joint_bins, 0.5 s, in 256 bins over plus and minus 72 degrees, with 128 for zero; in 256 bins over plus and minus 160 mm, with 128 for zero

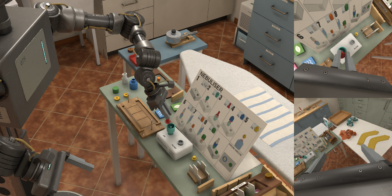R joints 31 107 -20 143 -41 -18 -52, 449 -424 471, 81 15 -56, 16 -99 -2, 110. L joints 69 37 -87 104 -63 -43 -44, 581 205 161, 50 -8 -86, -16 -99 0, 14. Torso joints 916. Camera 705 -917 1213, -14 75 -65, 98 18 -1

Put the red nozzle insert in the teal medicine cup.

128 128 128 128 128 128 128 255 128 126 128 123 131 129 124 26 128
